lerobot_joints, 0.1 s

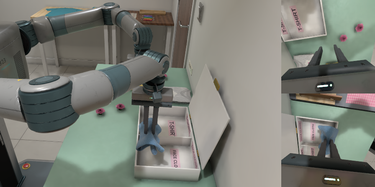R joints 107 29 -104 88 -75 84 -33, 663 -159 154, 0 1 -100, -100 2 0, 15. L joints 99 35 -96 100 97 -88 -26, 618 173 121, 0 0 -100, -100 0 0, 50. Torso joints 599. Base. Camera 639 -818 723, -2 84 -54, 100 4 4
{"right_j1.pos": 106.7, "right_j2.pos": 29.4, "right_j3.pos": -104.3, "right_j4.pos": 88.0, "right_j5.pos": -75.2, "right_j6.pos": 84.4, "right_j7.pos": -32.6, "right_grip.pos": 11, "left_j1.pos": 99.4, "left_j2.pos": 35.2, "left_j3.pos": -96.3, "left_j4.pos": 99.6, "left_j5.pos": 96.9, "left_j6.pos": -88.0, "left_j7.pos": -26.2, "left_grip.pos": 39, "t1.pos": 599.2, "forward.pos": 0.0, "left.pos": 0.0, "turn_left.pos": 0.0}

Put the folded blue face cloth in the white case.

{"right_j1.pos": 105.3, "right_j2.pos": 26.3, "right_j3.pos": -104.0, "right_j4.pos": 78.5, "right_j5.pos": -75.4, "right_j6.pos": 85.4, "right_j7.pos": -38.8, "right_grip.pos": 7, "left_j1.pos": 99.4, "left_j2.pos": 35.2, "left_j3.pos": -96.3, "left_j4.pos": 99.6, "left_j5.pos": 97.0, "left_j6.pos": -88.0, "left_j7.pos": -26.2, "left_grip.pos": 39, "t1.pos": 599.1, "forward.pos": -0.1, "left.pos": -0.1, "turn_left.pos": 0.0}
